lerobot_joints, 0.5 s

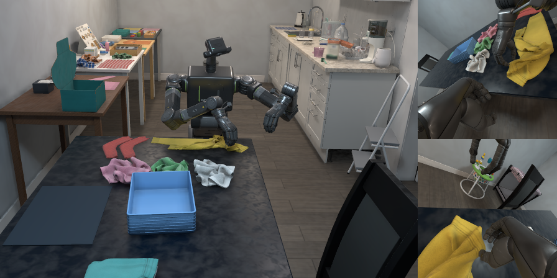R joints 78 2 -51 84 45 -85 16, 582 97 811, 0 0 -100, 71 71 0, 23, tips 15 28 124, 21 66 125, 4 66 125, -12 67 122, -28 69 109. L joints 76 45 -24 85 80 -98 -27, 588 307 893, 0 0 -100, -62 79 0, 31, tips 15 -24 124, 21 -69 125, 4 -70 125, -12 -70 122, -27 -72 109. Torso joints 133. Base. Camera 2601 -64 1632, -93 2 -37, 2 100 2
{"right_j1.pos": 78.5, "right_j2.pos": 2.1, "right_j3.pos": -51.2, "right_j4.pos": 84.0, "right_j5.pos": 44.6, "right_j6.pos": -84.8, "right_j7.pos": 15.5, "right_grip.pos": 24, "right_thumb_x.pos": 15.1, "right_thumb_y.pos": 28.0, "right_thumb_z.pos": 124.4, "right_index_x.pos": 20.9, "right_index_y.pos": 65.7, "right_index_z.pos": 125.0, "right_middle_x.pos": 4.2, "right_middle_y.pos": 65.8, "right_middle_z.pos": 125.0, "right_ring_x.pos": -12.1, "right_ring_y.pos": 66.7, "right_ring_z.pos": 121.6, "right_little_x.pos": -27.7, "right_little_y.pos": 68.7, "right_little_z.pos": 109.3, "left_j1.pos": 76.5, "left_j2.pos": 44.8, "left_j3.pos": -23.6, "left_j4.pos": 84.6, "left_j5.pos": 79.7, "left_j6.pos": -97.9, "left_j7.pos": -26.6, "left_grip.pos": 32, "left_thumb_x.pos": 15.4, "left_thumb_y.pos": -23.6, "left_thumb_z.pos": 123.9, "left_index_x.pos": 20.8, "left_index_y.pos": -69.4, "left_index_z.pos": 125.1, "left_middle_x.pos": 4.1, "left_middle_y.pos": -69.5, "left_middle_z.pos": 125.2, "left_ring_x.pos": -12.4, "left_ring_y.pos": -70.2, "left_ring_z.pos": 121.7, "left_little_x.pos": -27.1, "left_little_y.pos": -72.1, "left_little_z.pos": 109.1, "t1.pos": 133.2, "forward.pos": 0.0, "left.pos": 0.0, "turn_left.pos": 0.0}

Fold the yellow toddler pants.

{"right_j1.pos": 75.3, "right_j2.pos": 3.0, "right_j3.pos": -52.0, "right_j4.pos": 82.7, "right_j5.pos": 43.6, "right_j6.pos": -81.2, "right_j7.pos": 13.9, "right_grip.pos": 25, "right_thumb_x.pos": 15.0, "right_thumb_y.pos": 27.7, "right_thumb_z.pos": 124.9, "right_index_x.pos": 20.9, "right_index_y.pos": 66.7, "right_index_z.pos": 125.0, "right_middle_x.pos": 4.2, "right_middle_y.pos": 66.6, "right_middle_z.pos": 125.0, "right_ring_x.pos": -12.2, "right_ring_y.pos": 67.0, "right_ring_z.pos": 121.7, "right_little_x.pos": -27.5, "right_little_y.pos": 69.1, "right_little_z.pos": 109.3, "left_j1.pos": 76.4, "left_j2.pos": 44.9, "left_j3.pos": -23.6, "left_j4.pos": 84.6, "left_j5.pos": 79.7, "left_j6.pos": -97.8, "left_j7.pos": -26.6, "left_grip.pos": 32, "left_thumb_x.pos": 15.3, "left_thumb_y.pos": -23.7, "left_thumb_z.pos": 123.9, "left_index_x.pos": 20.7, "left_index_y.pos": -69.5, "left_index_z.pos": 125.1, "left_middle_x.pos": 4.1, "left_middle_y.pos": -69.8, "left_middle_z.pos": 125.2, "left_ring_x.pos": -12.3, "left_ring_y.pos": -69.4, "left_ring_z.pos": 121.6, "left_little_x.pos": -27.0, "left_little_y.pos": -72.3, "left_little_z.pos": 109.1, "t1.pos": 133.1, "forward.pos": 0.0, "left.pos": 0.0, "turn_left.pos": 0.0}
